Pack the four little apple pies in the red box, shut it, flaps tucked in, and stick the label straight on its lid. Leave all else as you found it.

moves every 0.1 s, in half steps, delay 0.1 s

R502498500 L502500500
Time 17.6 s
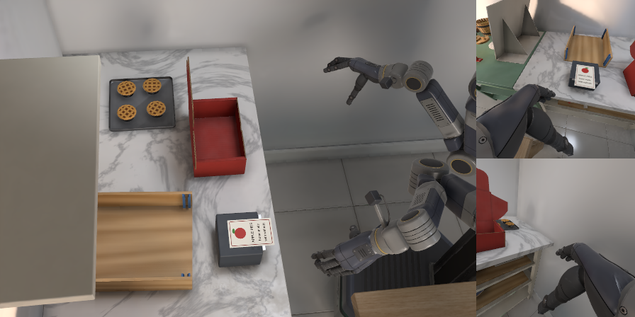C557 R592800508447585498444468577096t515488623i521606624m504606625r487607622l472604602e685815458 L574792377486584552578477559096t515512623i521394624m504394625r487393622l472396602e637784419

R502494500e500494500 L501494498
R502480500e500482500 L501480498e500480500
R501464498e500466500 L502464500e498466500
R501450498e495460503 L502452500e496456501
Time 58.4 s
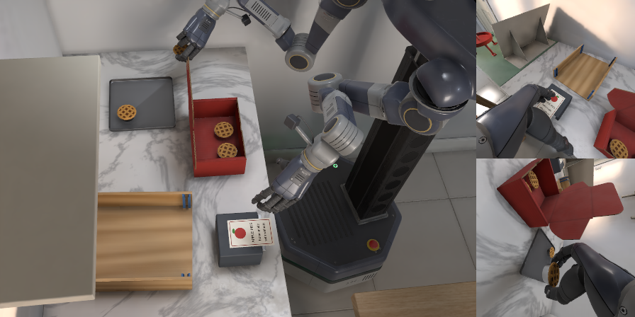C557 R482793531439579508486500401044t514517624i524575625m506576625r490542559l478540553e570798536 L533775408466584541547477585096t515512623i521394624m504394625r487393622l472396602e574767473

R565492460500492500500
R554494450
R541498439500500498500
R530500425500504498500
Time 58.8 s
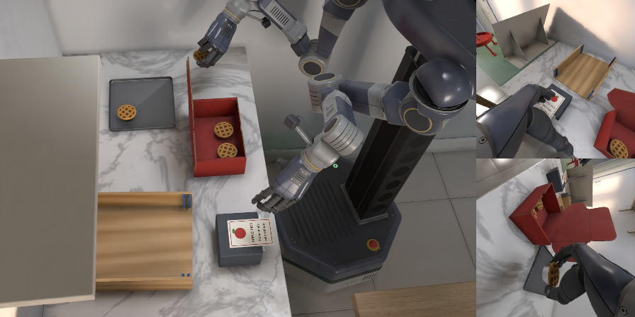C557 R494792520439579506489500401044t514517624i524575625m506576625r490542559l478540553e580799532 L533775408466584541547477585096t515512623i521394624m504394625r487393622l472396602e574767473

R514504412500508500500
R506506402500510500500
R500508395500512500500
R496508394500512500500
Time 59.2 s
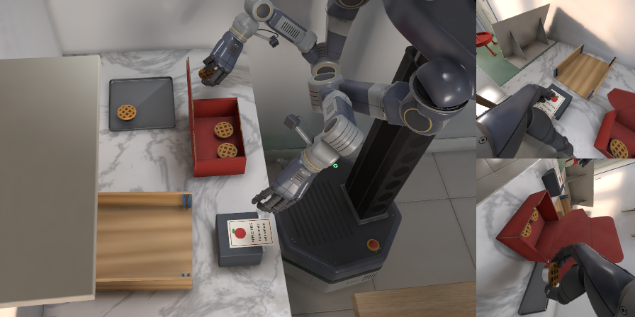C557 R495794500440579511482500402044t514517624i524575625m506576625r490542559l478540553e584800532 L533775408466584541547477585096t515512623i521394624m504394625r487393622l472396602e574767473

R495510399500512502500
R495514409499512502500
R498524441
R500532473500502500500
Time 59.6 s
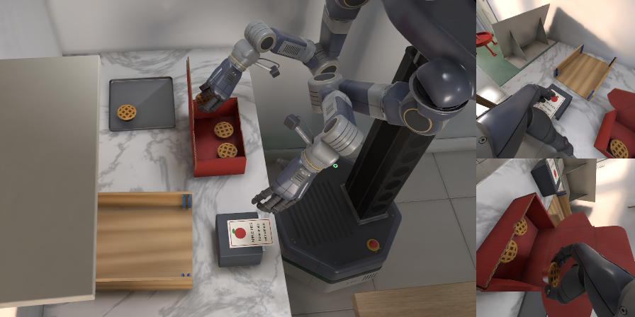C557 R493797482441579516474500403044t514517624i524575625m506576625r490542559l478540553e581800531 L533775408466584541547477585096t515512623i521394624m504394625r487393622l472396602e574767473

R501522494
R502508500
R502500501
hold
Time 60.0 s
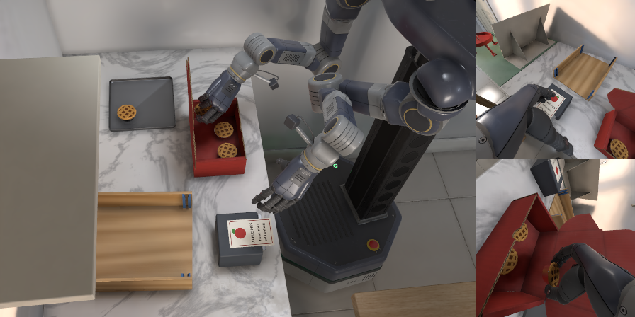C557 R493801481441579516474500403044t514517624i524575625m506576625r490542559l478540553e582800531 L533775408466584541547477585096t515512623i521394624m504394625r487393622l472396602e574767473

hold
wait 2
R502514500
R502534500
R502552501
